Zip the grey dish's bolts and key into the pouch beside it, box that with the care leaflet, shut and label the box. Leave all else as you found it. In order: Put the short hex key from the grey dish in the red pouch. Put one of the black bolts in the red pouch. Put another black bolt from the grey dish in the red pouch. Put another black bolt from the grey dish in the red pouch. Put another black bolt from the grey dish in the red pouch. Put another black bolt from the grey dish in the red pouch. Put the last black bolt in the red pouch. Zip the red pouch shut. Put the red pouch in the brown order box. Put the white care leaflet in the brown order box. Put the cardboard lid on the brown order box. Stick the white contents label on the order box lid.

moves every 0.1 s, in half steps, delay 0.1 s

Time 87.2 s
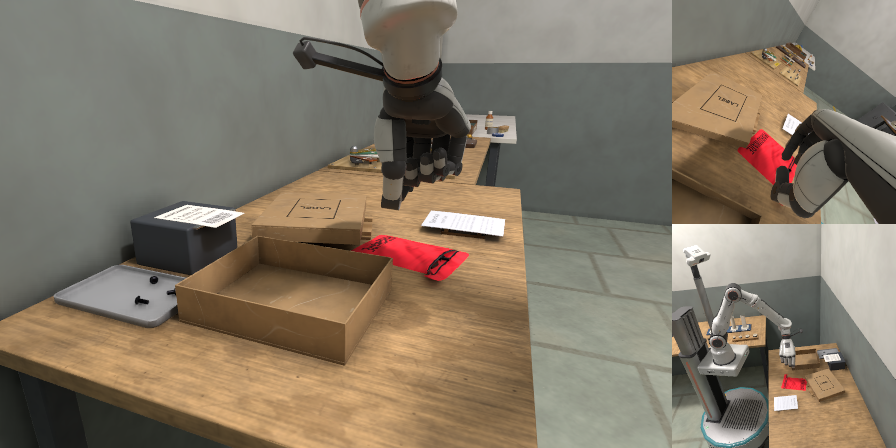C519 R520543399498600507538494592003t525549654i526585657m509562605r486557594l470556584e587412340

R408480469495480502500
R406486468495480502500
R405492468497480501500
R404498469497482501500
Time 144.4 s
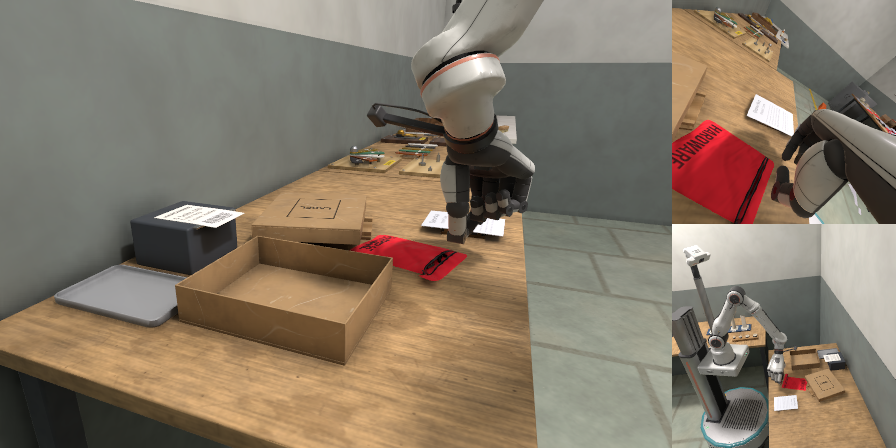C519 R554561410505600507564492576002t524549654i525584657m509562605r486557594l470555585e586415350

R484502483503528504500
R482502482502534505500
R482502482501538507500
R483502485501536507500
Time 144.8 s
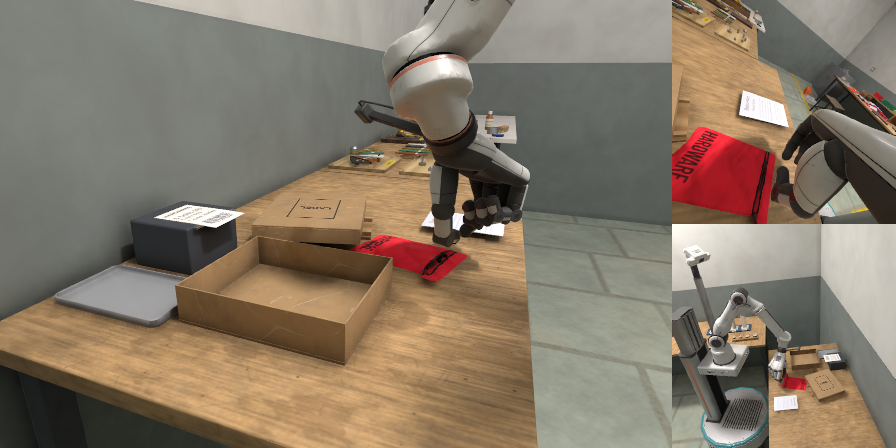C519 R550561406503600508582493557004t524549654i526585657m509562605r486557594l470555585e581418350

R483500485500536504500
R484500483500536504500
R484502483499536506500
R485502486497536505500
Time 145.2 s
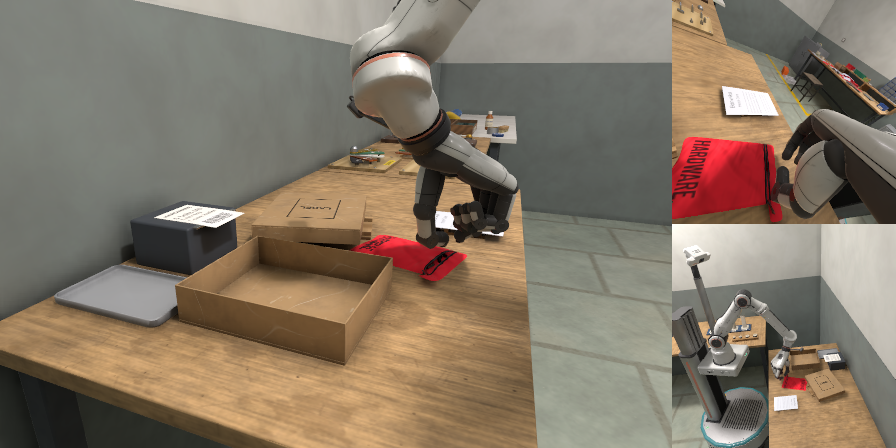C519 R545562402502600509595495532004t524549654i526585657m509562605r486557594l470555585e576422352

R486500489496536505500
R485502486496536505500
R485502486496536503500
R486500487496538503500
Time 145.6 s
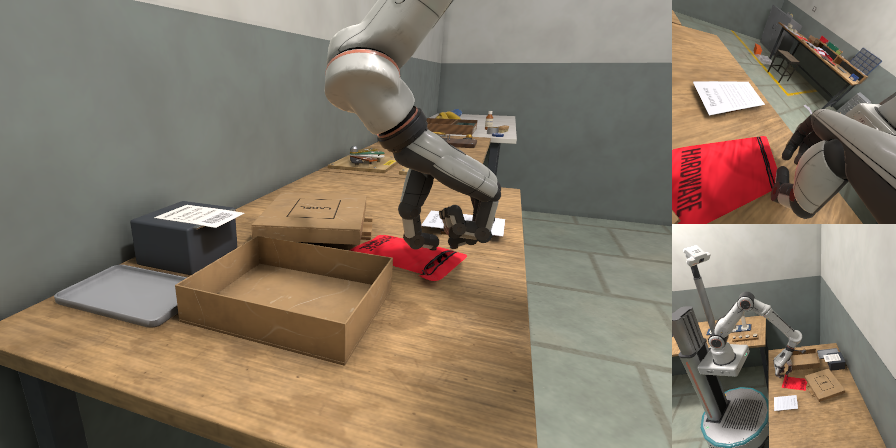C519 R541562399502600507600498505004t524549654i526585657m509562605r486557594l470555585e573426356

R486500489496538505500
R486502487494536504500
R486502487493534501500
R487500489493534501500
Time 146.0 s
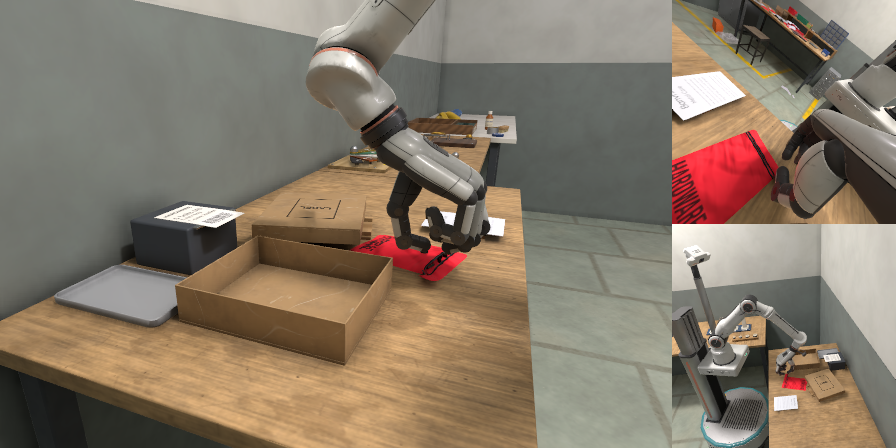C519 R538563396502600503597499476004t524549654i526585657m509562605r486557594l470555585e571430360

R489500490495528502500
R495500493495520502500
R497500496497510501500
hold
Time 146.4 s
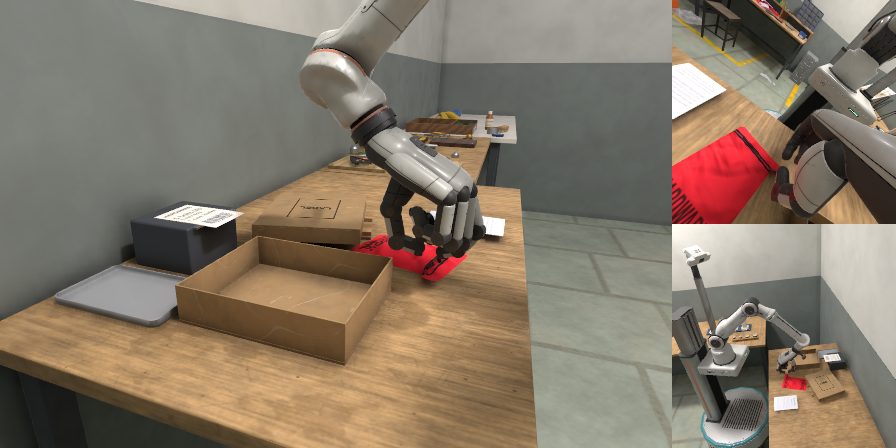C519 R536563394502600500592498461004t524549654i526585657m509562605r486557594l470555585e570433363

R502498501499500502500
hold
R502500501500502500500
R496510498499514497500
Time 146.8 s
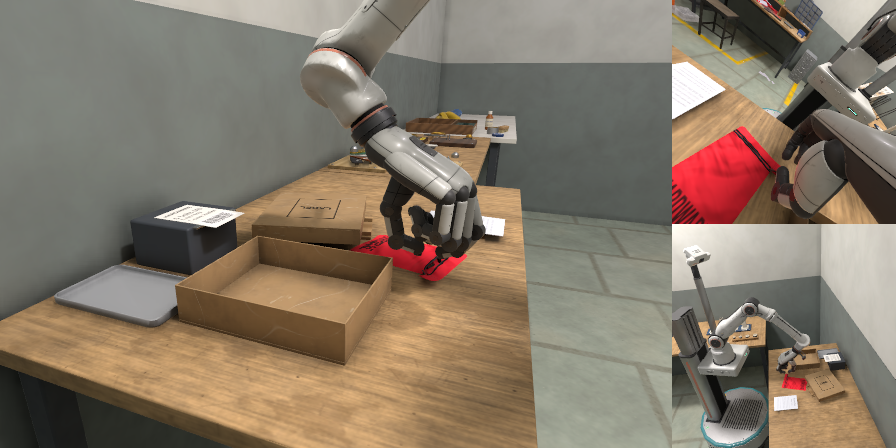C519 R535563394502600499592498460004t524549654i526585657m509562605r486557594l470555585e570433363

R490518497497526496500
R489522499497532496500
R492520498498530499500
R495518497498520499500
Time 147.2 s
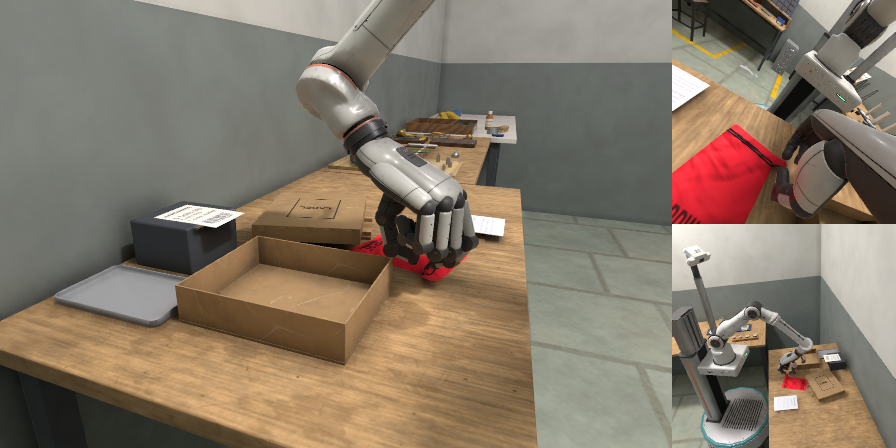C519 R533568394504600497581495441004t524549654i526585657m509562605r486557594l470555585e567439368

R498514499500510500500
R499510502
R497506505
R494502508
